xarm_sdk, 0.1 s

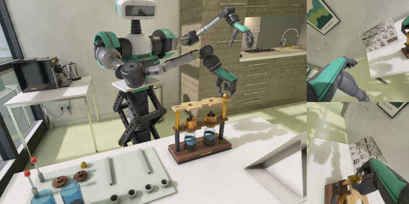R 558 124 1017, -1 -1 -100, 87 50 -1, 11, tips 16 29 125, 16 64 125, 7 45 69, -10 41 62, -22 41 56. L 411 489 1205, -1 0 -100, -100 1 1, 96, tips 15 12 123, 21 -106 124, 4 -106 125, -13 -107 122, -28 -104 102. Base. Camera 952 -597 1309, -74 55 -38, 62 79 -5
right.set_servo_cartesian([558.0, 123.7, 1017.4, -179.6, 0.1, 120.0])
right.set_gripper_position(96)
right.move_thumb(15.9, 28.6, 124.8)
right.move_index(15.9, 64.1, 124.9)
right.move_middle(6.6, 44.7, 69.1)
right.move_ring(-9.7, 41.3, 62.0)
right.move_little(-21.6, 40.5, 55.6)
left.set_servo_cartesian([410.9, 489.5, 1204.9, 179.7, 0.0, -90.5])
left.set_gripper_position(850)
left.move_thumb(15.1, 12.0, 123.1)
left.move_index(21.1, -105.7, 124.2)
left.move_middle(4.0, -106.2, 125.3)
left.move_ring(-12.5, -106.9, 121.6)
left.move_little(-28.1, -104.4, 102.2)
base.move(0.0, 0.0, 0.0)

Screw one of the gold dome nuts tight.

right.set_servo_cartesian([557.3, 123.7, 1018.5, -179.5, 0.1, 120.0])
right.set_gripper_position(87)
right.move_thumb(16.9, 26.6, 123.8)
right.move_index(14.5, 67.1, 124.9)
right.move_middle(6.6, 44.7, 68.3)
right.move_ring(-9.8, 41.3, 62.2)
right.move_little(-21.0, 40.6, 54.8)
left.set_servo_cartesian([410.3, 489.3, 1205.2, 179.7, 0.0, -90.5])
